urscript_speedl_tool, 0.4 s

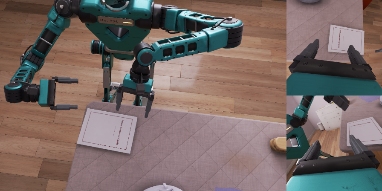R -256 759 341, 97 22 9, 5 16 -99, 94. L -29 721 263, -19 78 -60, -97 -6 23, 94. Camera 1717, 1 91 40, 100 -1 0

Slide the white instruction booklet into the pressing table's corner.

speedl(in_tool([0.000, 0.000, 0.000, 0.00, 0.00, 0.00]), a=5) # right
rq_move(0) # right
speedl(in_tool([-0.027, -0.012, -0.078, 0.00, 0.00, 0.00]), a=5) # left
rq_move(0) # left
